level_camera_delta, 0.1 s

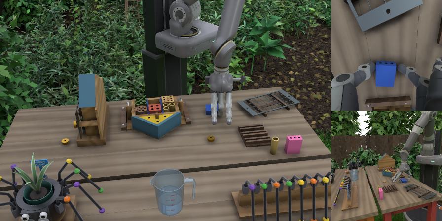R 203 838 1259, 0 100 0, -5 0 -100, 58, tips 0 -42 176, 30 121 160, 0 39 178, -30 122 159. Base. Camera 863, -2 56 83, 100 4 0

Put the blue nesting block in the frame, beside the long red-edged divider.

R500503500500500500501t500500500i500504496m500501500r500503497 B500500500
